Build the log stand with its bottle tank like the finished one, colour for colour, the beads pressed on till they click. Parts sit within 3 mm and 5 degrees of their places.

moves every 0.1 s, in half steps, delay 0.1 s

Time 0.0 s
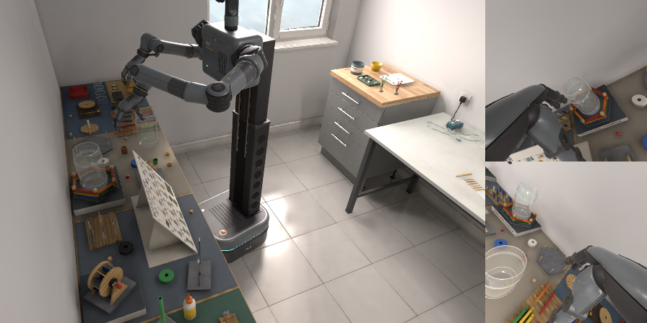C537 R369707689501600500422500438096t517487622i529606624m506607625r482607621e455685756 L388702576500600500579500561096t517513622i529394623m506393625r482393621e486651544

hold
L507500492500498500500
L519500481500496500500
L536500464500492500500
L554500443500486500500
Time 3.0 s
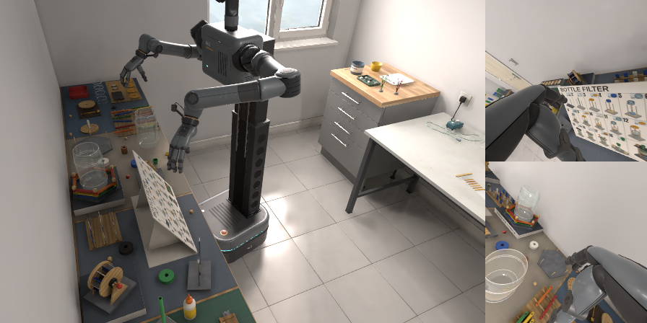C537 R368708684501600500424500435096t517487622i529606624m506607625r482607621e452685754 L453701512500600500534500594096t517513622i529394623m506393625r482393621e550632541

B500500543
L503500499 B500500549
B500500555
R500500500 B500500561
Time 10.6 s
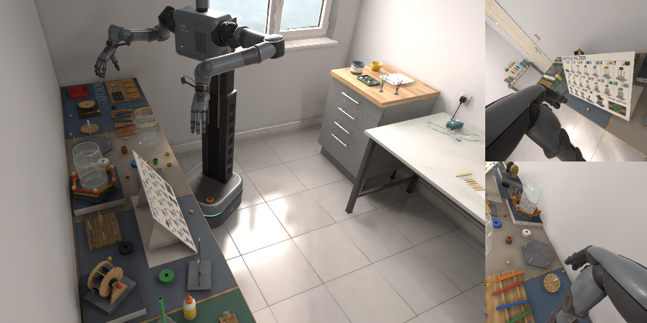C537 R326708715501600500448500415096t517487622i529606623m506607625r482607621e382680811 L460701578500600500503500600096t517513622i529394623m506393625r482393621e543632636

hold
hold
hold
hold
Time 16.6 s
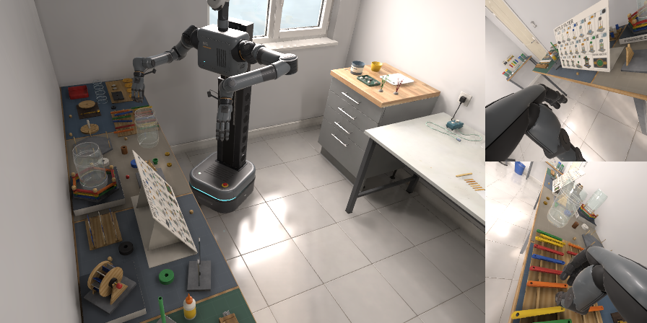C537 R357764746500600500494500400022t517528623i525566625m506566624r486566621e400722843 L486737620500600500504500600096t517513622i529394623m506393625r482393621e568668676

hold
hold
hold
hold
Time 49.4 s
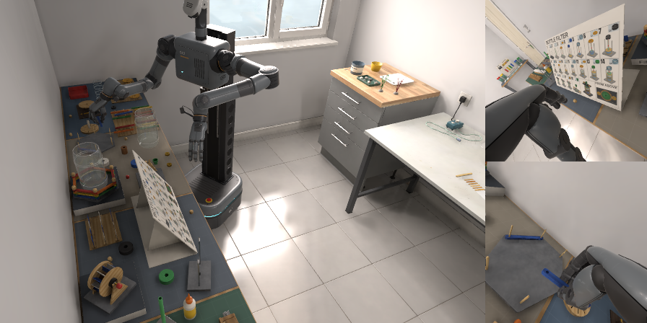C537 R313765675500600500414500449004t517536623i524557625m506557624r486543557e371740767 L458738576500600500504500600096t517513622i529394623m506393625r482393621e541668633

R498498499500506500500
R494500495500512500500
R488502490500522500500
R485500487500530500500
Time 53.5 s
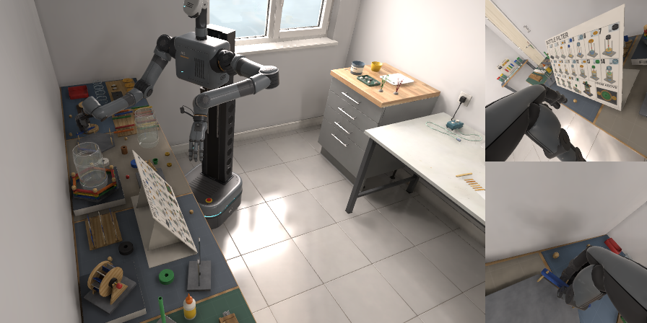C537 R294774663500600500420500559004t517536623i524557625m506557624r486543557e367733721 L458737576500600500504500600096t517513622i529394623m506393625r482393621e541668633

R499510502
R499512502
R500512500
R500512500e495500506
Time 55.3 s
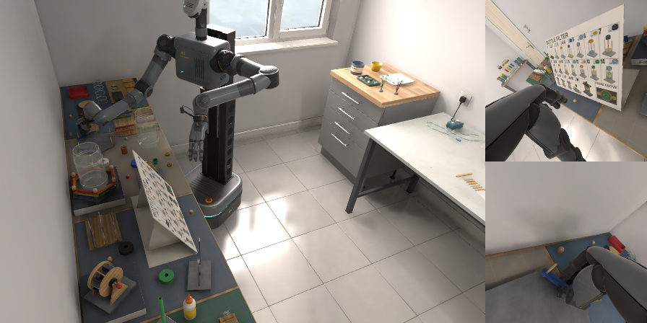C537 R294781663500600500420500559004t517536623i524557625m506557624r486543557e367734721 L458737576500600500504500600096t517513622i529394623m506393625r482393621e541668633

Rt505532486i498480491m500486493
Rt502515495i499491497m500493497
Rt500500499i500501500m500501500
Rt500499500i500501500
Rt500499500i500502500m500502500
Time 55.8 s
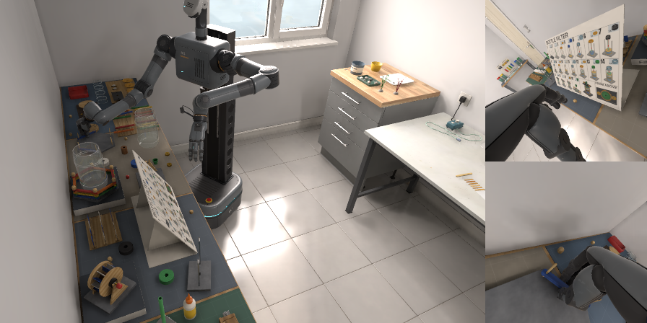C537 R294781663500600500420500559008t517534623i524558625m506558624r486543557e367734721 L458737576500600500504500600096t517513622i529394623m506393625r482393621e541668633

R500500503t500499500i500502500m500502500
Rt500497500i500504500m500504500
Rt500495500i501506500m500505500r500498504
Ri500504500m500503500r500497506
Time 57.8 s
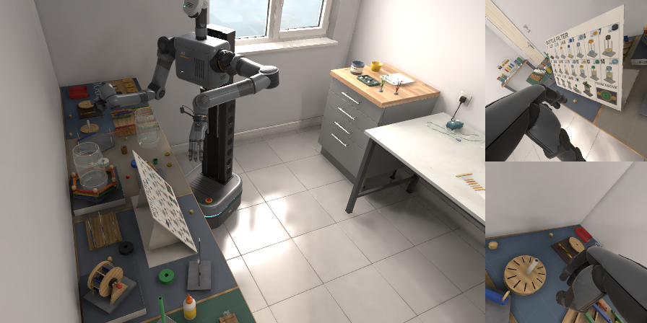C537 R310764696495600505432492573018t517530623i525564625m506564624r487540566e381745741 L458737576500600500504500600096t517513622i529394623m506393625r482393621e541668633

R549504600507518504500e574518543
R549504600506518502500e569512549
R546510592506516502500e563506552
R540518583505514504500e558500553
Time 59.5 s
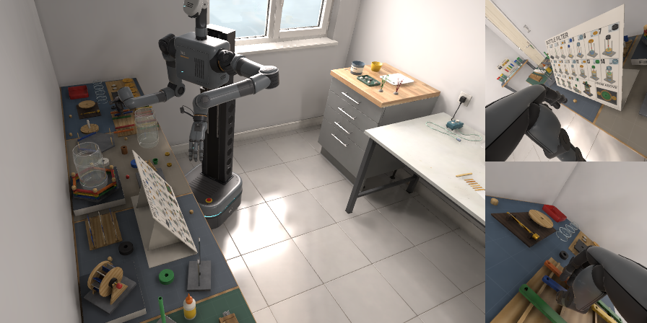C537 R325778729492599513448485584018t517530623i525564625m506564624r487540566e408749760 L458737576500600500504500600096t517513622i529394623m506393625r482393621e541668633

R497508500
R499510502
R500510503
R500510503
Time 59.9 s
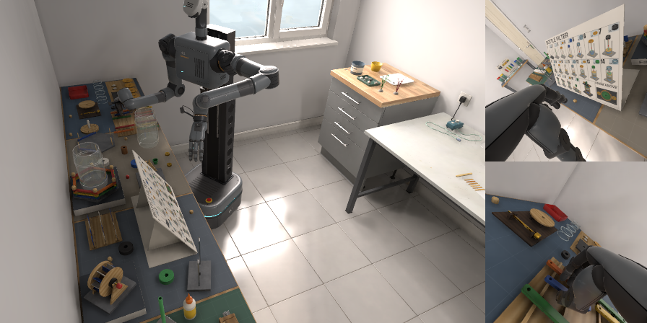C537 R324780729492599513448485584018t517530623i525564625m506564624r487540566e408749760 L458737576500600500504500600096t517513622i529394623m506393625r482393621e541668633

R500508500
R500508500
R499506502
hold
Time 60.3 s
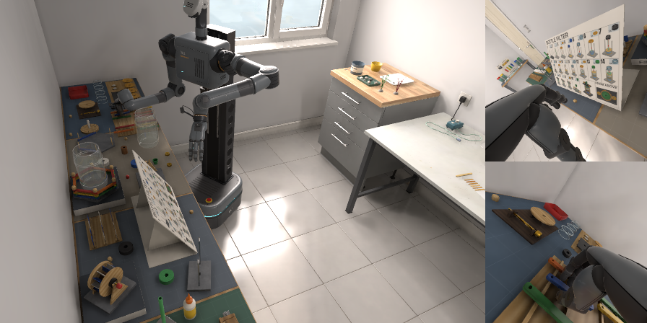C537 R324782730492599513448485584018t517530623i525564625m506564624r487540566e408749760 L458737576500600500504500600096t517513622i529394623m506393625r482393621e541668633

hold
Ri500498499
R500502500t500504500i499494499m500496500
Ri500495500
Rt500504500m500496500
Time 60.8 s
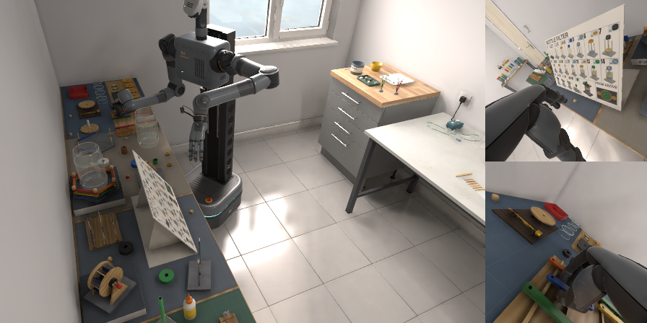C537 R324782730492599513448485584014t517531623i525560624m506562624r487540566e408749760 L458737576500600500504500600096t517513622i529394623m506393625r482393621e541668633

Rt500504500i500496500m500496500
Rt500504500i500495500m500496500
Rt500501500i500499500m500499500
Rt502516495i499493497m500494497r500500499
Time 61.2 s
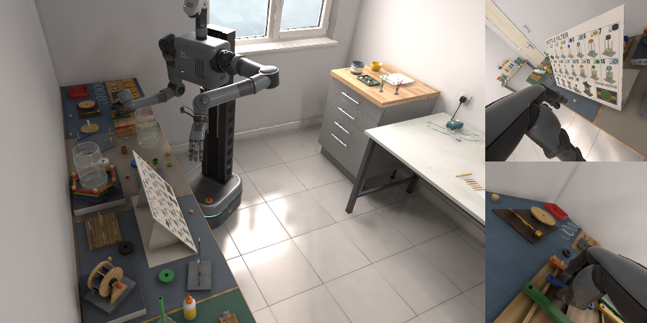C537 R324782730492599513448485584008t517534624i524558625m506559625r487540566e408749760 L458737576500600500504500600096t517513622i529394623m506393625r482393621e541668633

Rt504529487i499486493m500487493r500500497
Rt505536481i499482491m500484491
Rt505534482r500500497
Rt505534482i498480491m500483491r500500497
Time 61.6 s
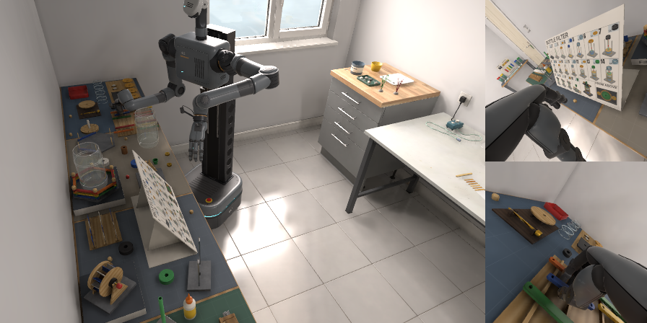C537 R324782730492599513448485584005t516537623i524558624m506558624r487540563e408749760 L458737576500600500504500600096t517513622i529394623m506393625r482393621e541668633

Rr500500497
Rr500500497
hold
Rr500501497
hold
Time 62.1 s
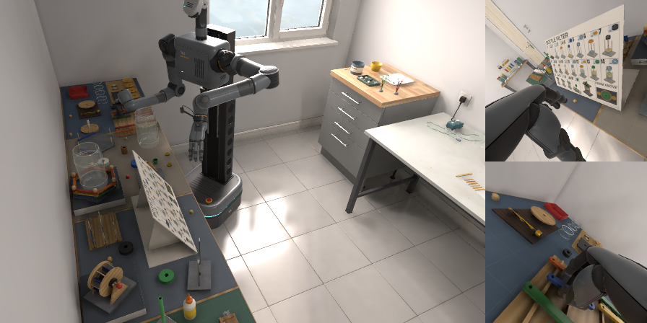C537 R324782730492599513448485584005t516537623i524558624m506558624r487540559e408749760 L458737576500600500504500600096t517513622i529394623m506393625r482393621e541668633

hold
R500494500r500501499 L500496500
R500484500e498484506 L500484500e500486500
R500472500e498468506 L500470500e500470500
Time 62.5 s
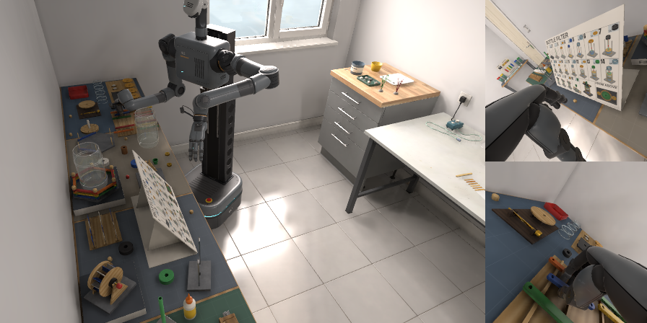C537 R324782730492599513448485584005t516537623i524558624m506558624r487541557e408749760 L458737576500600500504500600096t517513622i529394623m506393625r482393621e541667633

R500460500e500458503 L500458500e500458500
R500450503e502458501 L499450502e500454500
R500446500e500458500 L500448500e502454501
R500452500e500458500 L502452501e502456501
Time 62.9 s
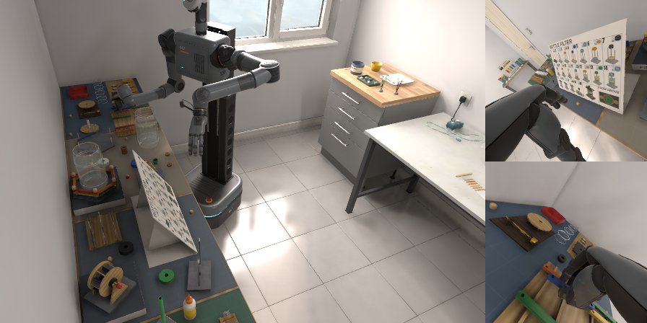C537 R324773730492599513448485584005t516537623i524558624m506558624r487542557e408741761 L458728576500600500504500600096t517513622i529394623m506393625r482393621e541659633

R500456500e502458501 L500456500e500456500
R500458500e502458501 L500460500e500458500
R500460500e502458501 L500462500e500460500
R500458500e502458501 L500458500e500458500
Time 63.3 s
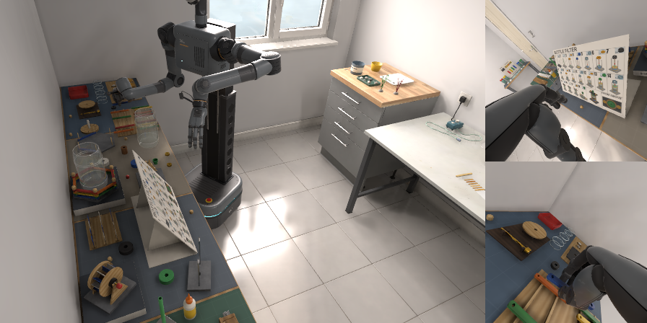C537 R324763730492599513448485584005t516537623i524558624m506558624r487542557e408732761 L458718576500600500504500600096t517513622i529394623m506393625r482393621e541650634

R500458500e502458501 L499458502e500458500
R500460500e502458501 L500458500e500458500
R500460500e502458501 L500458500e500458500
R500460500e502458501 L500462500e500460500
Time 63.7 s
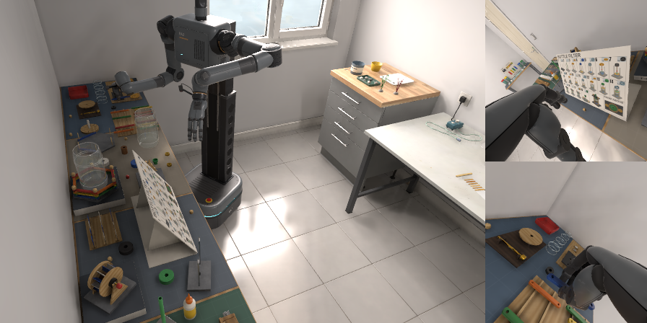C537 R324754730492599513448485584005t516537623i524558624m506558624r487542557e408722761 L458709576500600500504500600096t517513622i529394623m506393625r482393621e541640634

R500468500e503458503 L500468500e498462499
R500482500e503468503 L500480500e498472499
R500494500e502488501
Re502500501
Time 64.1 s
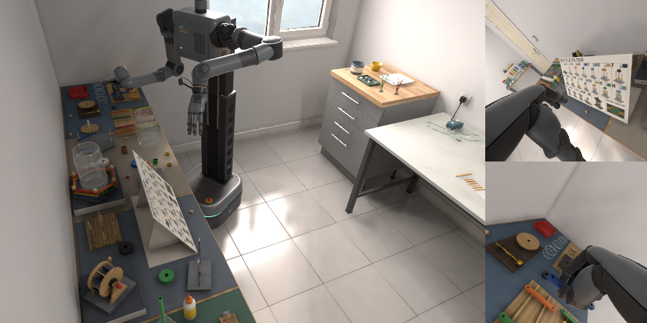C537 R324747730492599513448485584005t516537623i524558624m506558624r487542557e408714761 L458702576500600500504500600096t517513622i529394623m506393625r482393621e541633633

Rt506533483r500501500
hold
hold
R493498499500494500500
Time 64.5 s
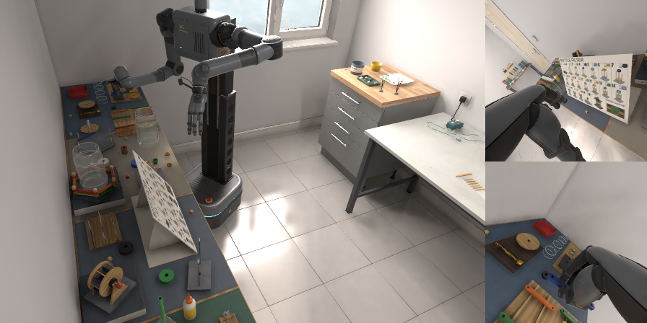C537 R324747730492599513448485584005t516537623i524558624m506558624r486543557e408714761 L458702576500600500504500600096t517513622i529394623m506393625r482393621e541633633

R487498497500490500500
R478500495500482500500
R467500493499474502500
R460498492499470502500e469494537
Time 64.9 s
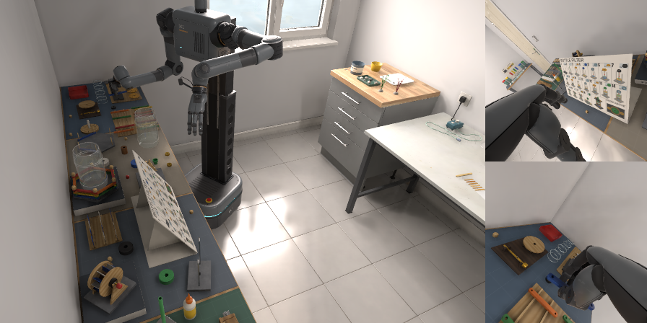C537 R321747729491599512440485578005t516537623i524558624m506558624r486543557e407714762 L458702576500600500504500600096t517513622i529394623m506393625r482393621e541633633

R458498491500468500500e457490545
R459498490500466500500e461490541
R459498490500466500500e473490530
R461500491500468500500e486494517
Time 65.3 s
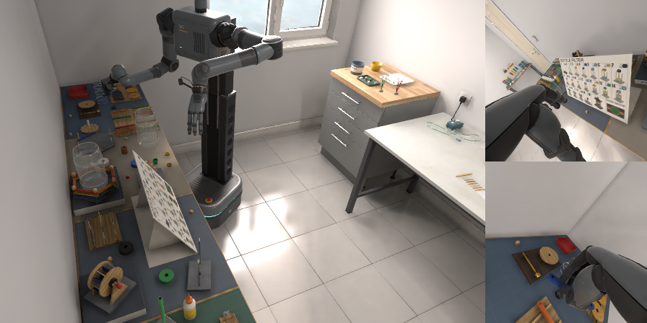C537 R311747726488599510423484561005t516537623i524558624m506558624r486543557e399712771 L458702576500600500504500600096t517513622i529394623m506393625r482393621e541633633

R464502491499472502500e490494512
R477512494499482502500
R488518498500490500500
R496514502
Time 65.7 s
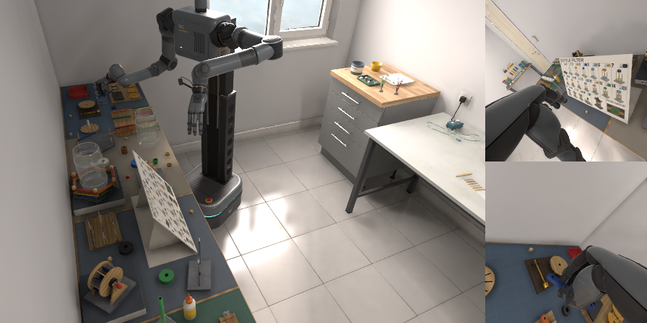C537 R305749725486599508413484547005t516537623i524558624m506558624r486543557e396711774 L458702576500600500504500600096t517513622i529394623m506393625r482393621e541632633

hold
hold
hold
B500500504
B500500516
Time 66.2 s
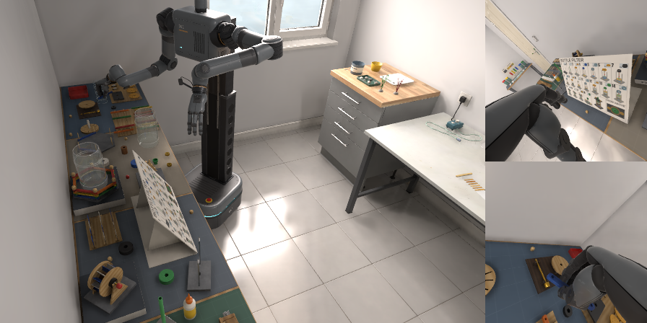C537 R305750725486599507413484546005t516537623i524558624m506558624r486543557e396711774 L458702576500600500504500600096t517513622i529394623m506393625r482393621e541632633

B500500534
R501498496 L504500501 B500500551
B500500562
R504498496 L507502499 B500500567
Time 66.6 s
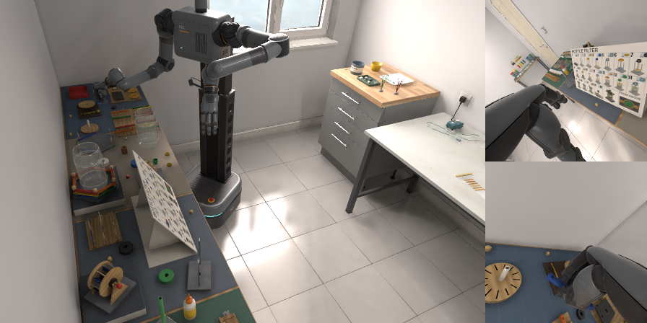C537 R307750707486599506408485536005t516537623i524558624m506558624r486543557e393711768 L476702577500600500493500600096t517513622i529394623m506393625r482393621e550632641

L503500500 B500500566
B500500560
B500500549
B500500535
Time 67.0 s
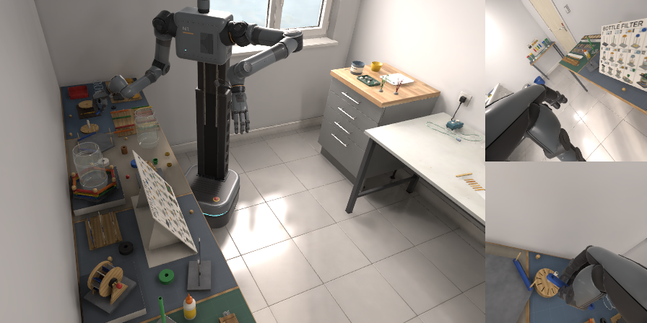C537 R316750678485599503403484518005t516537623i524558624m506558624r486543557e388711754 L507702583500600500474500597096t517513622i529394623m506393625r482393621e567632660

R497500502 B500500518
R498500504 L497500499
L495500499
hold
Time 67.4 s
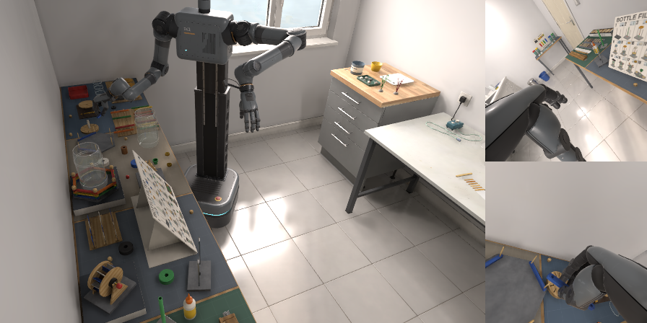C537 R319750672484599502402484513005t516537623i524558624m506558624r486543557e387711750 L514702586500600500470500595096t517513622i529394623m506393625r482393621e572632668

hold
hold
hold
Re493498504
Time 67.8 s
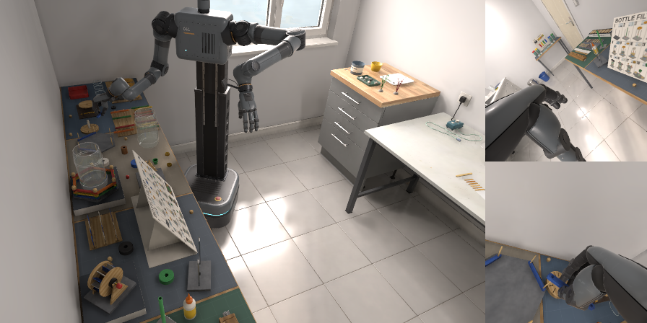C537 R318750672485599502402484513005t516537623i524558624m506558624r486543557e387711750 L513702585500600500470500595096t517513622i529394623m506393625r482393621e571633667

Re462486518
R497498499e430472527
Re417460528
Re415454525
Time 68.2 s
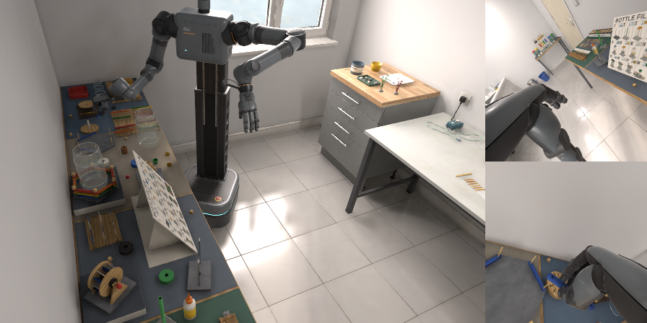C537 R318750672484599502402484513005t516537623i524558624m506558624r486543557e379708753 L513702585500600500470500595096t517513622i529394623m506393625r482393621e571633667

R499498498e418450518
Re420446510
Re421440504
R499498498500500500500e427438499
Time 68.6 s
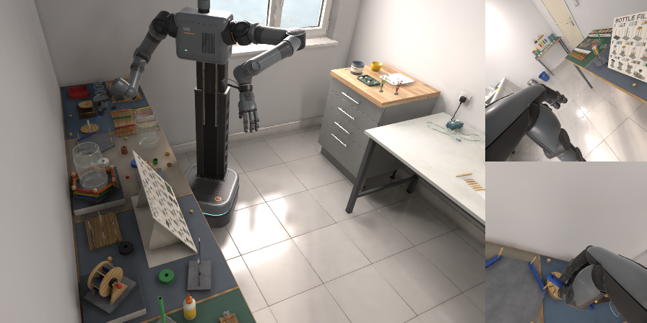C537 R318750672484599502402484513005t516537623i524558624m506558624r486543557e361697757 L513702585500600500470500595096t517513622i529394623m506393625r482393621e571632667

Re430434492
Re435432485
R500498500499500498500e440430480
R501498497e445430474
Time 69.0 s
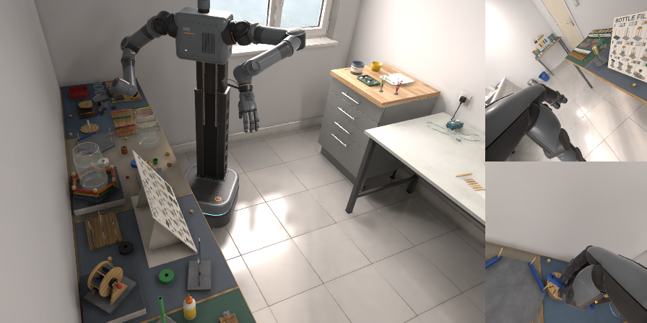C537 R318750672484599503402484513005t516537623i524558624m506558624r486543557e346683755 L513702585500600500470500595096t517513622i529394623m506393625r482393621e571632667

Re453432467
R501498497500500500500e458432464
Re465436460
Re471438462
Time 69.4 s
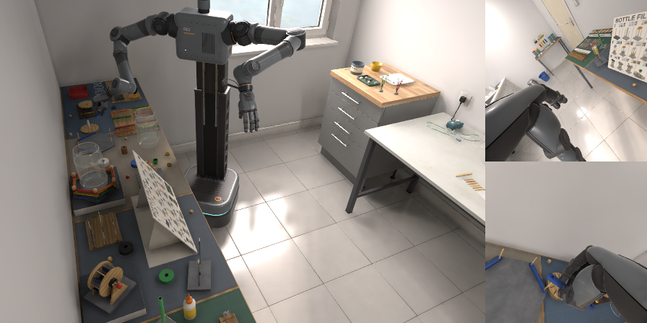C537 R318750672484599502402484513005t516537623i524558624m506558624r486543557e336668748 L513702585500600500470500595096t517513622i529394623m506393625r482393621e571633667

R499498498e477442460
Re482448462
Re488462472
hold
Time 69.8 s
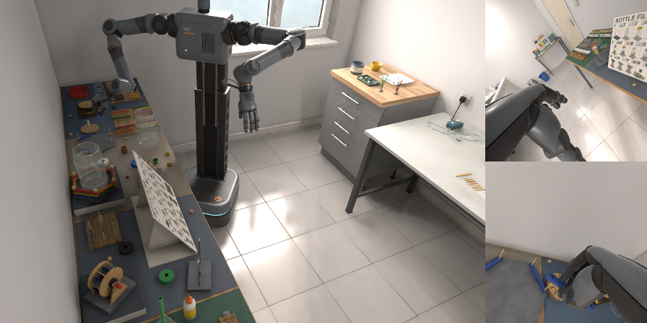C537 R318750672484599502402484513005t516537623i524558624m506558624r486543557e331656740 L513702585500600500470500595096t517513622i529394623m506393625r482393621e571632667

R501500502
hold
hold
R505500493499494498500
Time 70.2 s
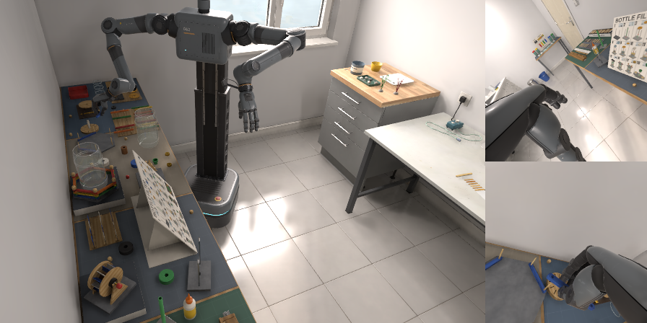C537 R318750672485599503402484513005t516537623i524558624m506558624r486543557e330654738 L513702585500600500470500595096t517513622i529394623m506393625r482393621e571633667

R511500484500486496500
R522498473501478495500
R530498464502470492500
R536500458503464489500
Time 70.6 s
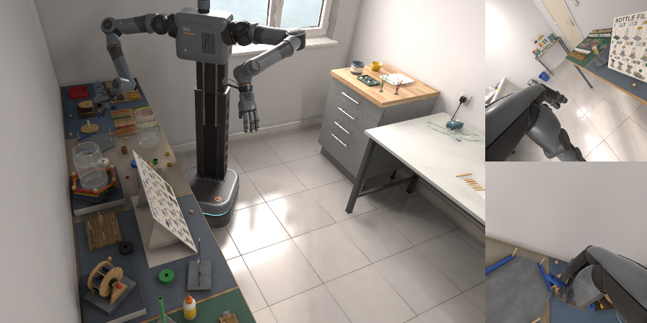C537 R322750668488599501401488501005t516537623i524558624m506558624r486543557e330654738 L513702585500600500470500595096t517513622i529394623m506393625r482393621e571633667

R536502458503464489500
R536508458503464489500
R532516460501466490500t507533483i498479491
R524532470499474491500
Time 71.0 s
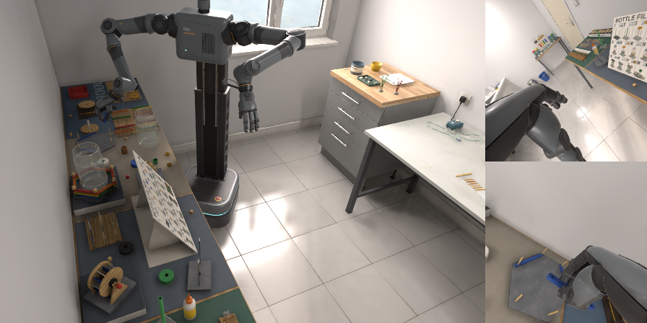C537 R330751659496600501404496474005t516537623i524558624m506558624r486543557e330654736 L513702585500600500470500595096t517513622i529394623m506393625r482393621e571633667

R516548479500482493500e506532487
R508556490e508536486
R502554496
R500546500
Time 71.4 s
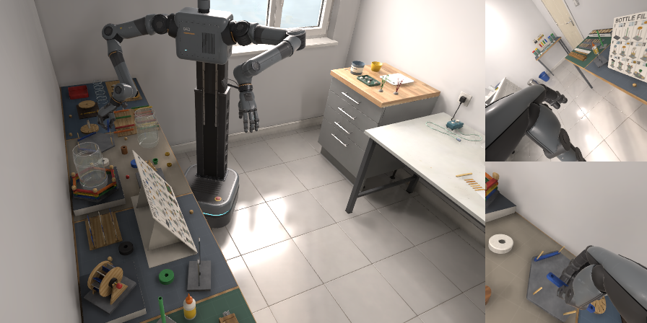C537 R333762655500600501407500463004t518537623i524558625m506557624r486543557e331661734 L513702585500600500470500595096t517513622i529394623m506393625r482393621e571632667

R499536503
R499520503
hold
R500500500
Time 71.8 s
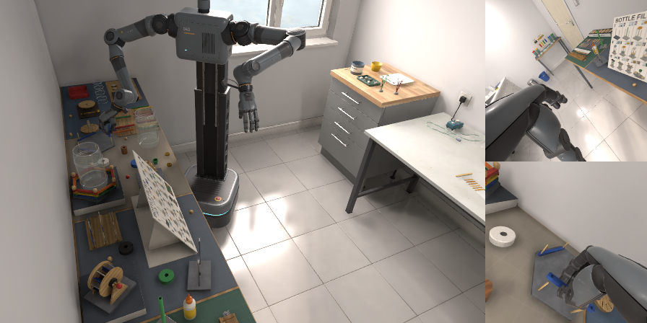C537 R333768655500600501407500463004t518537623i524558625m506557624r486543557e333666733 L513702585500600500470500595096t517513622i529394623m506393625r482393621e571632667

hold
R500500500500498500500
R501502502500496500500
R500506504500494500500
R500510504497492499500
R500510504497492499500t504533483i498479490
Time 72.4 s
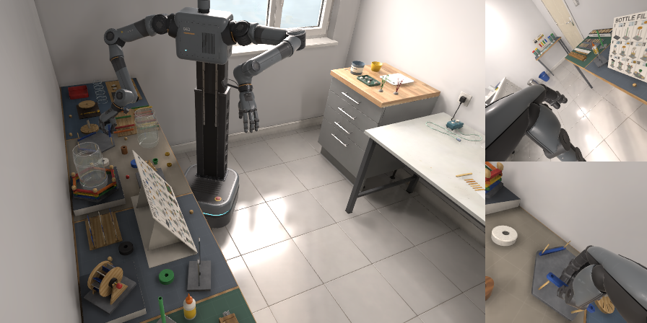C537 R333769655500600501408500461004t518537623i524558625m506557624r486543557e333666733 L513702585500600500470500595096t517513622i529394623m506393625r482393621e571632667

R500510504
R501510502
R500512500
R500512500
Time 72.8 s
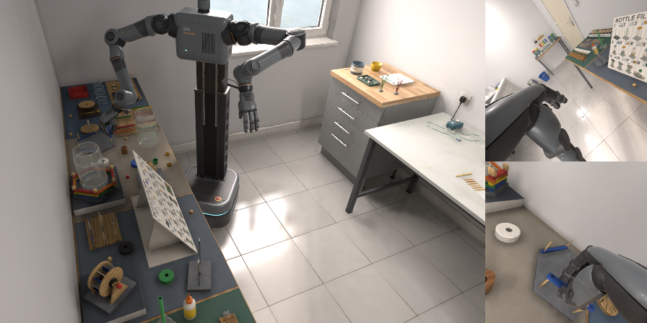C537 R333771656500600500409500458004t517537623i524557625m506557624r486543557e333667734 L513702585500600500470500595096t517513622i529394623m506393625r482393621e571632667

R500512500
R500510500
R500510500
R500512500
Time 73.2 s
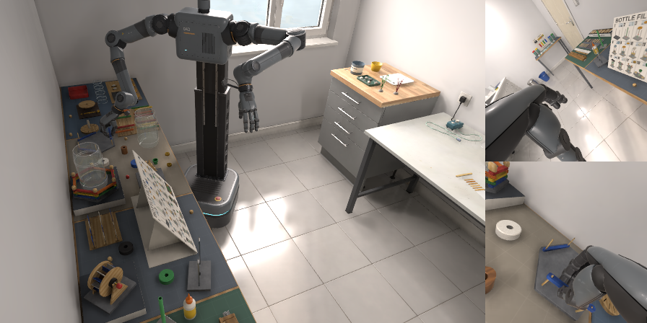C537 R333774656500600500409500458004t517537623i524558625m506557624r486543557e334669734 L513702585500600500470500595096t517513622i529394623m506393625r482393621e571632667

R500512500
R500510500500498500500
R500510500
R500512500
